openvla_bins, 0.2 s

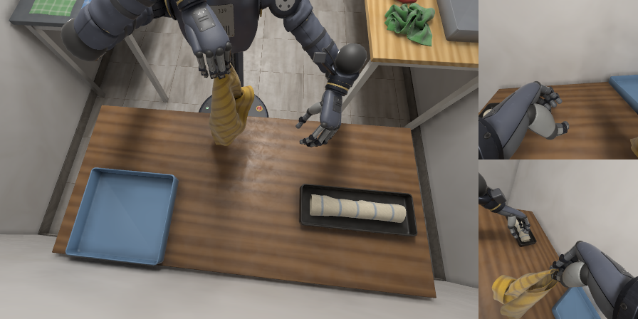R -40 -214 536, 9 43 90, 47 78 -42, 0, tips 14 40 125, 25 50 126, 4 51 126, -12 47 122, -28 49 110. L 185 -78 662, -53 46 72, -15 -88 45, 41, tips 15 -19 124, 21 -75 126, 4 -74 125, -12 -75 122, -27 -77 109. Base. Camera 877, -3 -32 -95

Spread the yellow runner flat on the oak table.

129 148 146 126 129 127 0 128 128 128 128 128 128 128 128 128 128 128 128 128 128 128 128 129 143 131 147 134 106 128 128 128 128 128 128 128 128 128 128 128 128 128 128 128 128 128 128
